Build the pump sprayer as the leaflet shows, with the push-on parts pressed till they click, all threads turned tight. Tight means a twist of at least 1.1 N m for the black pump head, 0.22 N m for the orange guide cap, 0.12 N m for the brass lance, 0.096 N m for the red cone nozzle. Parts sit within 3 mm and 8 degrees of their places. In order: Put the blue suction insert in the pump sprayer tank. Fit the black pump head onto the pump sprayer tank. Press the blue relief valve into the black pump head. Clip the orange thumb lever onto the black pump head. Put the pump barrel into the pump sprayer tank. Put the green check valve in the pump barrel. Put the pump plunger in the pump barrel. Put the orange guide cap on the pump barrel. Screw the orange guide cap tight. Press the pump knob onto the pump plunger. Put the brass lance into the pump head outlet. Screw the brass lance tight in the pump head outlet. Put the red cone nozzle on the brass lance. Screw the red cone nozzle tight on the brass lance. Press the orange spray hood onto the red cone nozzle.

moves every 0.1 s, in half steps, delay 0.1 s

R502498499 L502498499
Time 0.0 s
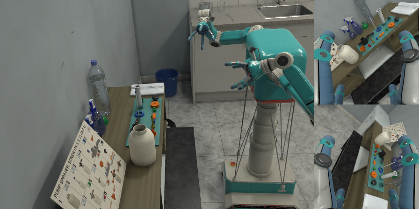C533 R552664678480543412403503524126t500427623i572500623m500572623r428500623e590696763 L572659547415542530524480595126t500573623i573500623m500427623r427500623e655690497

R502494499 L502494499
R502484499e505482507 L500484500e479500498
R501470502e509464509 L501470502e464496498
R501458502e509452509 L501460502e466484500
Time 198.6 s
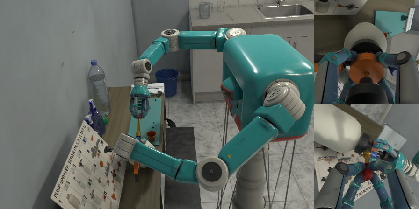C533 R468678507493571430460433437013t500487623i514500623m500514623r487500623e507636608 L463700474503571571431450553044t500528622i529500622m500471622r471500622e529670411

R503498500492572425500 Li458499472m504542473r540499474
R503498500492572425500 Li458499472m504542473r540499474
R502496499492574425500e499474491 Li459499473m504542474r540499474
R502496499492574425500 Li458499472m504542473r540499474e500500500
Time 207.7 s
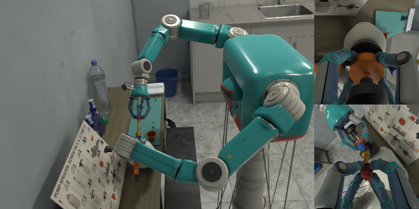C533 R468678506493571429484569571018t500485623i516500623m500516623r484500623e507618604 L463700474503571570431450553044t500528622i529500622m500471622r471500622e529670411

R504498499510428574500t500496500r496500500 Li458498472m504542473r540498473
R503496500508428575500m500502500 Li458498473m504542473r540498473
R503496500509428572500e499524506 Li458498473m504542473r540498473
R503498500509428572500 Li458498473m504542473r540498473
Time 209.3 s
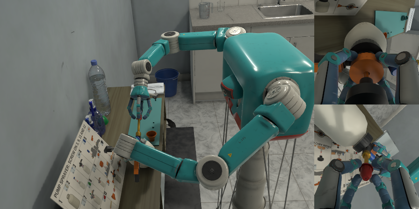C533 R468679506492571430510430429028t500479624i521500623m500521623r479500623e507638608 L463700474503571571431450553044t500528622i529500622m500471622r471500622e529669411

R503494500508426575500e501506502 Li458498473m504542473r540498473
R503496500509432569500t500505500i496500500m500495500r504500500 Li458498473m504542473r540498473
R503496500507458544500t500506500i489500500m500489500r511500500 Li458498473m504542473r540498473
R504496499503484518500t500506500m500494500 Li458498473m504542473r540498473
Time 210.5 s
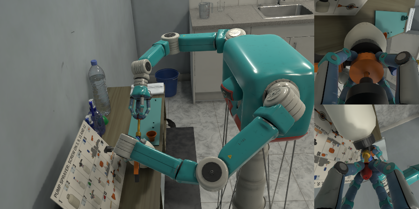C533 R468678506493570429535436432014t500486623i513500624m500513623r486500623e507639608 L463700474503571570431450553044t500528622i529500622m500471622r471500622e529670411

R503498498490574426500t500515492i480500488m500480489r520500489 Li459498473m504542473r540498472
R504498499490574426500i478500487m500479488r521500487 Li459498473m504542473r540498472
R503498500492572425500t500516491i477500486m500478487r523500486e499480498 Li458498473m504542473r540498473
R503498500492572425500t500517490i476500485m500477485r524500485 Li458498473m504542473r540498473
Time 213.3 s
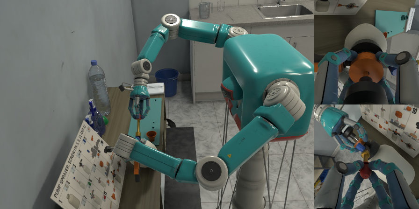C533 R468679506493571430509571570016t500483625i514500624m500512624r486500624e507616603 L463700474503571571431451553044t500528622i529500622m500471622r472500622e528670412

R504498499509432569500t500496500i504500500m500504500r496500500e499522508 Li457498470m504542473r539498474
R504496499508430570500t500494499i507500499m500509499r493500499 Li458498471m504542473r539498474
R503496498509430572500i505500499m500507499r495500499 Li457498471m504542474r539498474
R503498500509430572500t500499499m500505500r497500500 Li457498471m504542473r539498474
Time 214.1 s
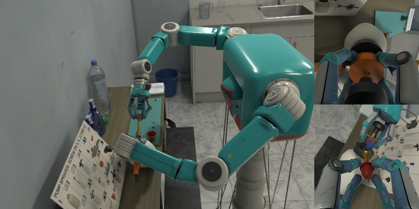C533 R468679506493571430402508519029t500479623i521500623m500521623r478500624e506627607 L463700474503571571431450553044t500528622i529500622m500471622r472500622e529670411

R503496500505458543500t500511500i489500500m500489500r512500500 Li457498471m504542473r539498474
R503496500503484518500t500506497i491500496m500492497r509500496 Li457498471m504542473r539498474
R503496500501496504500t500503500i497500500m500498500r504500500 Li457498471m504542473r539498474
Rt500505498i494500497m500495498r506500497 Li457498471m504542473r539498474
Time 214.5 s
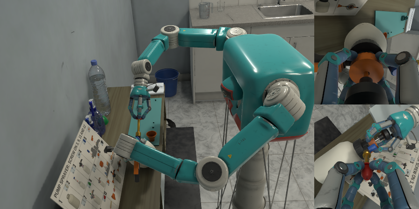C533 R468679506492571430402482493016t500485623i515500623m500515623r486500623e506631607 L463700474503571571431450553044t500528622i529500622m500471622r471500622e529670411

Rt500513494i482500491m500483491r518500491 Li457498471m504542474r539498475
R503496500498506494500t500521488i472500482m500472482r528500481 Li457498471m504542474r539498475
R503496500495530469500t500522486i469500478m500470479r531500478 Li457498471m504542473r539498474
R503498500493556444500 Li457498470m504542473r539498474
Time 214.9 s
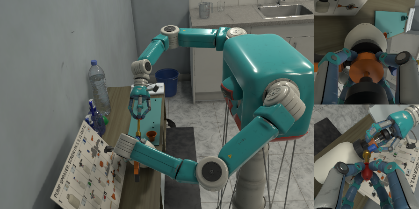C533 R468679506493570429401487497013t500488623i514500623m500514623r487500623e506631607 L463700474503571570431450553044t500528622i529500622m500471622r471500622e529670411

R503496500492570430500e499472491 Li457498470m504542473r539498474
R501496502492572425500m500470478 Li457498471m504541475r539498475
R501496502490572426500m500469477r529500479 Li457498471m504541474r539498475
R503498500490574426500 Li457498471m504542474r539498475
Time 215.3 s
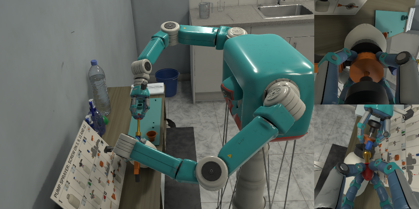C533 R468679506493571429418536544012t500489622i514500623m500515623r488500623e506626606 L463700474503571570431451553044t500528622i529500622m500471622r472500622e528670411

R501498502492574425500e502466489 Li457498471m505541476r539498475
R501498502490574424500t500517488r530500477 Li457498471m505540476r539498475
R500500500492574425500 Li457498471m505541475r539498475
R501500502492570430500 Li457498470m505541475r539498475
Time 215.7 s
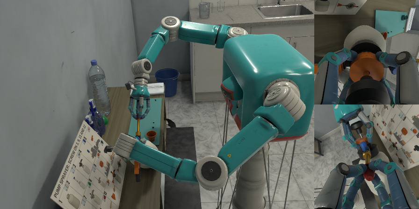C533 R468678506492570429479568570012t500491621i514500624m500517624r488500623e507620605 L463700474504571570431451553044t500529622i529500622m500471622r471500622e528670412

R502502503495544455500 Li457498470m505541475r539498475
R502506503497518482500 Li457498470m505541475r539498475
R501508502498506494500 Li457498470m505541475r539498475
Li457498470m505541475r539498475
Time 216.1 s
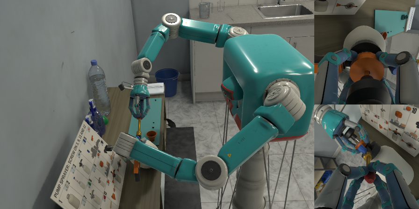C533 R468677506492571430515571569013t500495619i511500623m500521624r486500624e507616603 L463699475504571570431451553044t500529622i529500622m500471622r471500622e528670412

Rt500512491r531500477 Li457498470m505541475r539498475
Rt500505496i481500486m500471484r522500485 Li457498470m505541475r539498475
R502508503500502500500t500490501i499500496m500489494r504500495 Li457499470m505541475r539498475
Rt500480504i513500500m500503499r490500499 Li457499470m505541475r539498475
Rt500479505i516500501m500505500r487500500 Li457499470m505540476r539498475
Rt500486503i517500502m500508500r488500500 Li458499471m505541475r539498474
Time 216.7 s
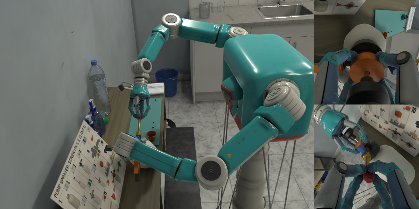C533 R468678506492571430516571569019t500487620i512500621m500519623r484500622e507616603 L463700475504571570431451553044t500528622i529500622m500471622r471500622e528670412

R504492502t500495501i508500501m500505501r493500501 Li458498472m505541474r539498475
R507478517i502500500m500502500r498500500 Li458498471m505541474r539498474
R507466531501496502500t500496500i503500500m500504500r496500500 Li457499471m505541474r539498475
R508470536508484514500t500488500i512500500m500512500r488500500 Li457499471m505541474r539498475
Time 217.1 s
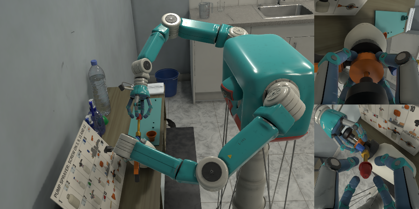C533 R468677508492571430516571569039t500474623i527500623m500526623r473500623e508615605 L463700474503571571431450553044t500528622i529500622m500471622r471500622e529670411

R509484533516470526500t500486500i514500500m500514500r486500500 Li457499471m505541474r539498475
R509492530521458534500 Li458499471m505541474r539498474
R509496530525452539500e505484504 Li458499471m505541474r539498474
R508498529525448539500 Li458499471m505541474r539498474
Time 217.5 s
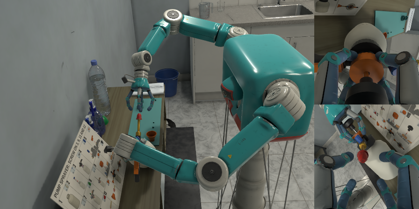C533 R469674515494576435490564576063t500461623i538500623m500538623r462500623e510613609 L463700474503571571431450553044t500528622i529500622m500471622r471500622e529670411

R508502529526446538500 Li457499471m505541474r539498475
R509516533527444535500 Li457499471m505541474r539498475
R508528536526442533500 Li457499471m505541474r539498475
R509550540525442529500e497516502 Li458499471m505541474r539498474
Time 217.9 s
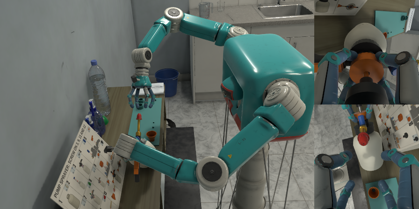C533 R470675521494584446450544575067t500459623i541500623m500540623r459500623e510611610 L463700474503571571431450553044t500528622i529500622m500471622r471500622e529670411

R510568542524442527500e495524503 Li458499471m505541474r539498474
R511580541524440524500e492530499 Li457499471m505541474r539498475
R510580539524438524500 Li457499471m505541474r539498475
R510580539525436522500 Li457499471m505541474r539498475
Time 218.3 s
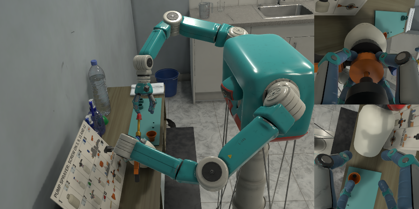C533 R472690532496592462412515545067t500459623i541500623m500540623r459500623e509616611 L463700474503571571431450553044t500528622i529500622m500471622r471500622e529670411

R511578541523436518500 Li458499471m505541474r539498475
R509568538523436516500 Li458499471m505541474r539498475
R507558534522436514500e492524486 Li457499471m505541474r539498475
R507554531522434511500e492522481 Li457499471m505541474r539498475
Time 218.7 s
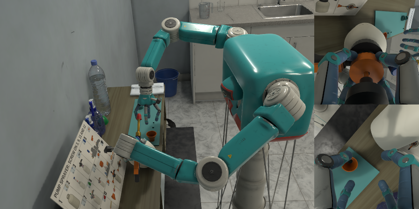C533 R473705539498597475400499505067t500459623i541500623m500540623r459500623e508624610 L463700474503571571431450553044t500528622i529500622m500471622r471500622e529670411

R508552529523434508500e492526481 Li457499471m505541474r539498475
R507554531522434507500e493528483 Li458499471m505541474r539498475
R506554530519438503500e492528479 Li458499471m505541474r539498475
R505550521516456501500 Li457499471m505541474r539498475
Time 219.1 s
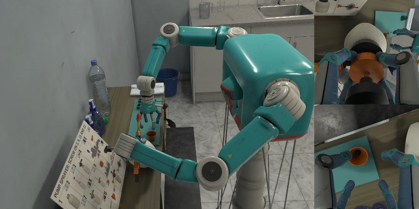C533 R474720548500600492413496451067t500459623i541500623m500540623r459500623e506629606 L463700474503571571431450553044t500528622i529500622m500471622r471500622e529670411

R505542511508474501500 Li457499471m505541474r539498475
R505526507503488500500 Li457499471m505541474r539498475
Li458499471m505541474r539498475
Li458499471m505541474r539498475
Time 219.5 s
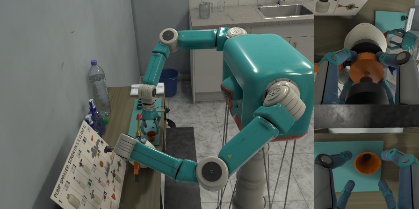C533 R475729551500600500427500432067t500459623i541500623m500540623r459500623e505634604 L463700474503571571431450553044t500528622i529500622m500471622r471500622e529670411

Li457499471m505541474r539499475
R502500499 Li457499471m505541474r539499475
R503516498 Li457499471m505541474r539499475
R502532496 Li458499471m505541474r539499475
R502538496 Li458499471m505541474r539499475
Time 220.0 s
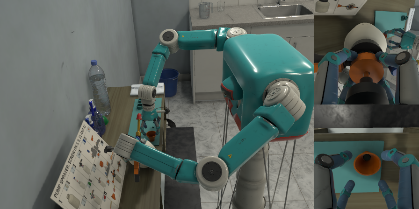C533 R475731551500600500427500432067t500459623i541500623m500540623r459500623e505636603 L463700474503571571431450553044t500528622i529500622m500471622r471500622e529670411

R503538498t500505500i496500500m500496500r504500500 Li457499471m505541474r539499475
R503536500t500512500i488500500m500488500r512500500 Li457499471m505541474r539499475
R503534500t500512500i488500500m500488500 Li457499471m505541474r539499475
R500520500t500513500i488500500m500488500r512500500 Li458499471m505541474r539499475
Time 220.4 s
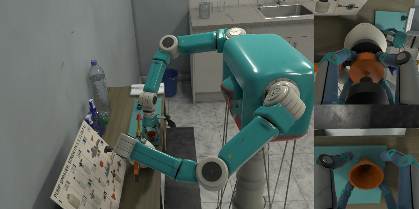C533 R475739550500600500427500432060t500464624i537500623m500537623r462500623e505642601 L463700474503571571431450553044t500528622i529500622m500471622r471500622e529670411

Rt500513500i488500500m500488500r512500500 Li458499471m505541474r539499475
R503496500t500513500i488500500m500488500r512500500 Li457499471m505541474r539499475
Rt500511500i487500500m500487500r512500500 Li457499471m505541474r539499475
Ri494500500m500494500r511500500 Li457499471m505541474r539499475
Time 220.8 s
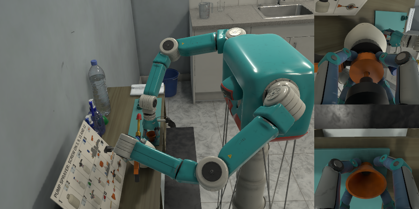C533 R475742550500600499427500432029t500480624i523500624m500523624r477500623e505645600 L463700474503571571431450553044t500528622i529500622m500471622r471500622e529670411

Rt500501499i494500500m500499499r501500500 Li458499471m505541474r539499475
Rt500507496i492500496m500490495r508500496 Li458499471m505541474r539499475
Rt500516492i480500489m500477488r519500489 Li457499471m505541474r539499475
Rt500523486i471500480m500468480r530500480 Li457499471m505541475r539499475
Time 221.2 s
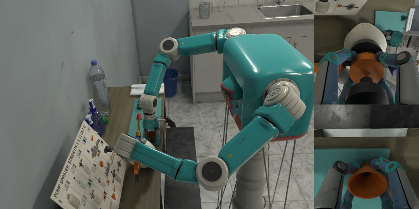C533 R475742550500600499427500432024t500483624i518500624m500521624r480500625e506644600 L463700474503571571431450553044t500528622i529500622m500471622r471500622e529670411

Rt500524485i470500479m500467478r531500479 Li457499471m505541474r539499475
Ri471500480 Li458499471m505541474r539499475
Rt500522486 Li458499471m505541474r539499475
Li457499471m505541475r539499475
Li457499471m505541475r539499475
Li457499471m505541475r539499475
Li458499471m505541474r539499475
Lt500470482i458499471m505541474r539499475
Li457499471m505541475r539499475
Li457499471m505541475r539499475
Li457499471m505541474r539499475
R502494499 Li458499471m505541474r539499475
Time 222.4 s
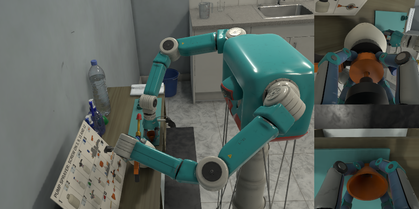C533 R475742550500600499427500432020t500485623i516500623m500518623r482500623e506645600 L463700474503571571431450553044t500528622i529500622m500471622r471500622e529670411

R500474497e497480500 Li458499471m505541474r539499475
R500450493496500501500e498466511 Li457499471m505541474r539499475
R496428481484500501500e502462528 Li457499471m505541474r539499475
R491414467473502504500e508458539 Li457499471m505541474r539499475
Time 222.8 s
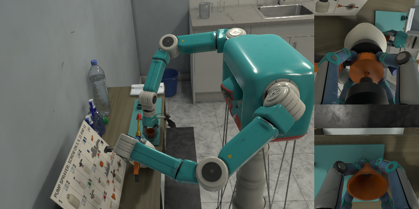C533 R475736549500600497427498432020t500485623i516500623m500518623r482500623e505641601 L463700474503571571431450553044t500528622i529500622m500471622r471500622e529670411

R489402459466502504500e509460538 Li458499471m505541474r539499475e502498499
R491400455465502502500e509468538 Li458499471m505541474r539499475
R489398454468500503500e510470528 Li457499471m505541474r539499475e499498498
R487396453471500503500 Li457499471m505541474r539499475
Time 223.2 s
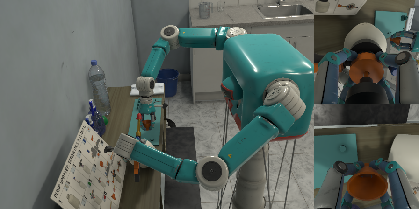C533 R472715539497596473426480436020t500485623i516500623m500518623r482500623e507632609 L463700474503571571431450553044t500528622i529500622m500471622r471500622e529669411

R487396453472500502500 Li457499471m505541474r539499475
R488398455472500502500 Li458499471m505541474r539499475
R488400455471502503500 Li458499471m505541474r539499475
R489398454468502503500e505486511 Li457499471m505541474r539499475
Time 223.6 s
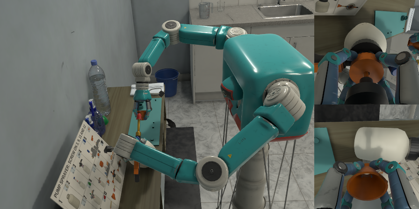C533 R468693529495588453427465442020t500485623i516500623m500518623r482500623e508627613 L463700474503571571431450553044t500528622i529500622m500471622r471500622e529669411

R489398454466500504500e503486505 Li457499471m505541474r539499475
R488404455466500504500 Li457499471m505541474r539499475
R492438457474500501500 Li458499471m505541474r539499475
R492466461481500501500 Li458499471m505541474r539499475
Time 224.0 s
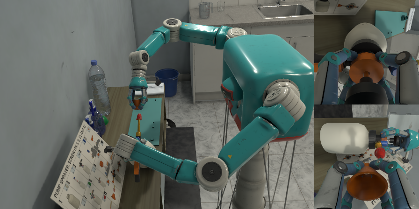C533 R465673518493575434427451452020t500485623i516500623m500518623r482500623e509625614 L463700474503571571431450553044t500528622i529500622m500471622r471500622e529670411

R498490477 Li457499471m505541474r539499475
R501496492 Li457499471m505541475r539499476
Li457499471m505541474r539499475
Li458499471m505541474r539499475
Rm499468479 Li457499471m505541474r539499475
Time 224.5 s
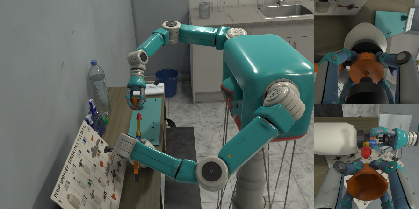C533 R465671514493571430427448455020t500485623i516500623m500518623r482500623e508626612 L463700474503571571431450553044t500528622i529500622m500471622r471500622e529670411

R504498499498502501500m499468479 Li457499470m505541474r539499475
R518506495497502502500m499468479 Li457499470m505541474r539499475
R532514490495502503500i471501480m499468479 Li458499471m505541474r539499475
R525512490i471501480m499468479r530501480 Li458499471m505541474r539499475
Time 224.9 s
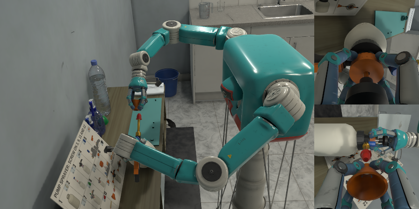C533 R467672513492570429427447457020t500485623i516500623m500518623r482500623e508627613 L463700474503571571431450553044t500528622i529500622m500471622r471500622e529670411

R511506492i471501480m499468479r530501480 Li457499471m505541474r539499475
R503506493i471501480m499468479r530501480 Li457499470m505541474r539499475
R501506492i471501480m498468479r530501480 Li457499471m505541475r539499475
R502508489i471501480m498468479r530501480 Li458499471m505541474r539499475
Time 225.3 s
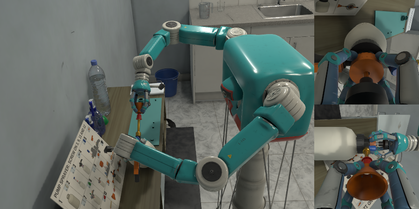C533 R469675511491569428427446457020t500485623i516500623m500518623r482500623e508627613 L463700474503571571431450553044t500528622i529500622m500471622r471500622e529670411

R501512484i471501480m498468479r530501480 Li458499471m505541474r539499475
R500514483i471501480m498468479r530501480 Li457499471m505541475r539499476
R500514483i471501480m498468479r530501480 Li457499470m505541474r539499475
R502516482i471501480m498468479r530501480 Li457499471m505541475r539499475
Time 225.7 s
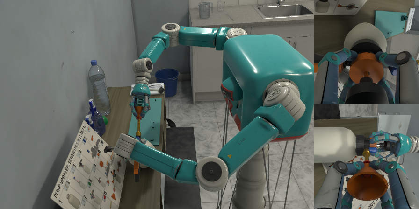C533 R468677508491569428427446457020t500485623i516500623m500518623r482500623e507629610 L463700474503571571431450553044t500528622i529500622m500471622r471500622e529670411

R501516480i471501480m498468479r530501480 Li458499471m505541474r539499475
R502520479m498468479r530501480e493506476 Li459499473m505541474r538498475
R504526478t500521487i471501480m498468479r530501480 Li459498473m505542474r538498475
R503526483 Li458498473m505542475r538498476
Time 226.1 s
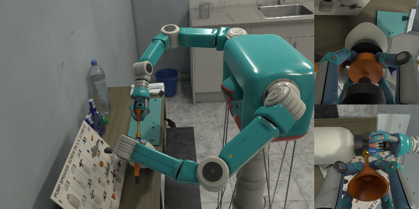C533 R468679504490568427428445458019t500486622i516500622m500519623r483500622e506630607 L463701473502571570430451552044t500527621i529500622m500470622r472500622e529670410

Lt500472484i458500472m500542472r540500474
R506516501
R508506511
R507496517
